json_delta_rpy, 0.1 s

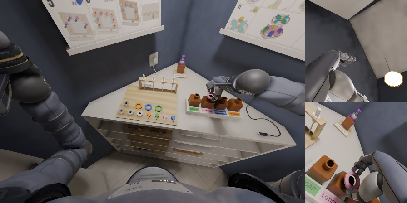R 469 -320 1004, 8 -11 -99, 99 -9 9, 38, tips 15 18 125, 24 71 125, 6 71 125, -10 42 60, -22 41 54. L 344 219 1435, 32 -63 70, 20 -68 -71, 96, tips 15 12 123, 21 -106 124, 4 -106 125, -13 -107 122, -28 -104 102. Camera 126 -3 1394, 62 -3 -78, -4 -100 0

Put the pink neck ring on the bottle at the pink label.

{"right": {"position": {"x": 1.1, "y": -0.7, "z": -0.8}, "grip": 0.24}}
